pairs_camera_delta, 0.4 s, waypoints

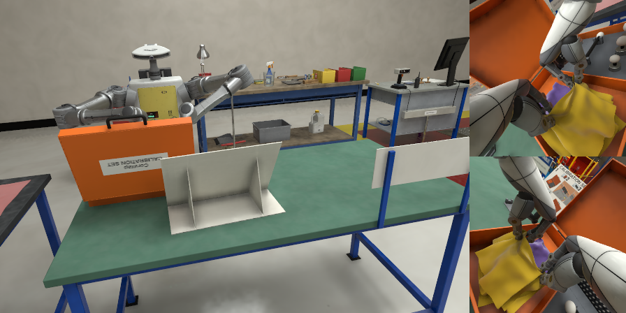R -361 28 1434, 4 92 39, 63 27 -72, 0, tips 17 41 135, 30 54 136, 7 57 137, -11 46 61. L -258 15 1453, 5 92 38, 25 -38 89, 0, tips 17 -44 133, 26 -61 136, 5 -58 136, -11 -47 60. Base. Camera 630, -5 -93 -38

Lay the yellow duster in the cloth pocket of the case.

R: position x=+12 y=+59 z=-36 rotation rx=-0.4 ry=+0.1 rz=-0.2 thumb thumb_x=+4 thumb_y=+32 thumb_z=-14 index index_x=-9 index_y=-15 index_z=-7 middle middle_x=-2 middle_y=-18 middle_z=-10 ring ring_x=+0 ring_y=+0 ring_z=+0 | L: position x=+15 y=+59 z=-35 rotation rx=-0.4 ry=-0.1 rz=+0.0 thumb thumb_x=+3 thumb_y=-26 thumb_z=-13 index index_x=-4 index_y=+16 index_z=-7 middle middle_x=+1 middle_y=+16 middle_z=-9 ring ring_x=+0 ring_y=+1 ring_z=+0 | base forward=+0 left=+0 turn_left=+0.0
